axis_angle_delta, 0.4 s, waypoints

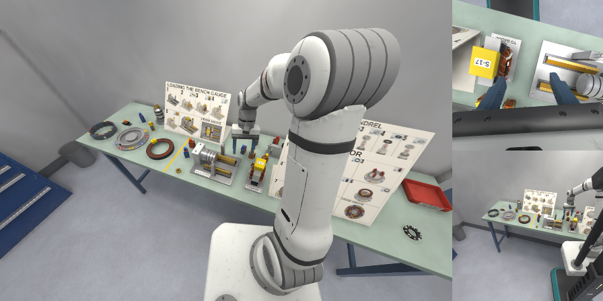R 441 114 171, -29 0 -96, -4 100 2, 68. Base. Head 4 49. Camera 1 156 684, 65 5 -76, 8 -100 0

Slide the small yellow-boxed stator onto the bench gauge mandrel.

position: -1.4 -2.5 1.2; rotation: 0.00 -0.01 1.00 43.2
base: 0.0 0.0 0.0
head: -0.1 0.0
